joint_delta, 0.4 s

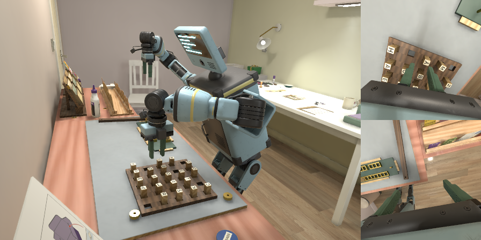R joints 168 62 -105 105 -55 116 -132, 365 -350 1258, 0 0 -100, 0 -100 0, 110. L joints 142 51 -111 95 -72 90 -42, 513 318 1074, -1 0 -100, -99 -13 1, 33. Torso joints 436. Base. Camera 761 1087 1509, -38 -86 -35, -92 39 4

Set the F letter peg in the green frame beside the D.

R500501500500500500500500 L471524502373471517372500 B500500500
